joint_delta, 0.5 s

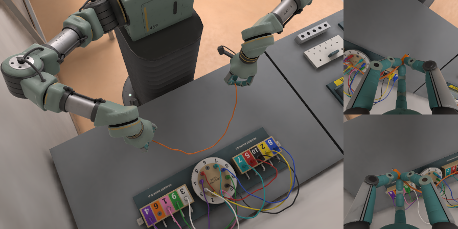R joints 126 49 -121 99 147 -93 30, 488 -269 1059, 0 16 -99, 77 63 10, 7, tips 0 -16 146, 9 2 143, -8 2 144. L joints 119 31 -105 109 141 -95 68, 453 111 1060, 4 -5 -100, -83 56 -6, 7, tips 0 17 147, 9 -1 143, -8 -1 143. Torso joints 343. Base. Camera 716 -299 1868, -30 17 -94, 48 88 0

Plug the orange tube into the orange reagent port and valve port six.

R431517576291482573391493t500501500i488497493m512497493 L482379535362350633606493t500497499i486503492m514504492 B500500500
